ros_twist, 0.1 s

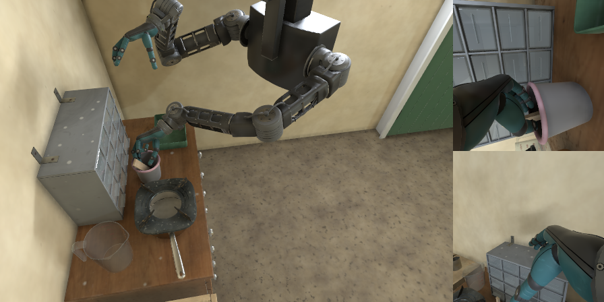R 583 -172 440, 50 42 -76, 84 -44 31, 96, tips 15 -12 123, 21 106 124, 4 106 125, -13 107 122. L 690 -90 103, 66 50 -56, -62 78 -3, 25, tips 15 -26 125, 23 -67 126, 7 -66 125, -10 -40 61. Base. Camera 951 626 958, -46 -47 -75, -72 70 0

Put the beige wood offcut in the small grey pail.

right_twist: {linear: {x: 0.000, y: 0.000, z: 0.000}, angular: {x: 0.00, y: 0.00, z: 0.00}}
right_gripper: {position: 0.096}
right_thumb: {thumb_x: 0.000, thumb_y: 0.000, thumb_z: 0.000}
right_index: {index_x: 0.000, index_y: 0.000, index_z: 0.000}
right_middle: {middle_x: 0.000, middle_y: 0.000, middle_z: 0.000}
right_ring: {ring_x: 0.000, ring_y: 0.000, ring_z: 0.000}
left_twist: {linear: {x: 0.000, y: 0.000, z: 0.000}, angular: {x: 0.00, y: 0.00, z: 0.00}}
left_gripper: {position: 0.024}
left_thumb: {thumb_x: 0.000, thumb_y: 0.000, thumb_z: 0.000}
left_index: {index_x: 0.000, index_y: 0.000, index_z: 0.000}
left_middle: {middle_x: 0.000, middle_y: 0.000, middle_z: 0.000}
left_ring: {ring_x: 0.000, ring_y: 0.000, ring_z: 0.000}
cmd_vel: {linear: {x: 0.000, y: 0.000}, angular: {z: 0.00}}
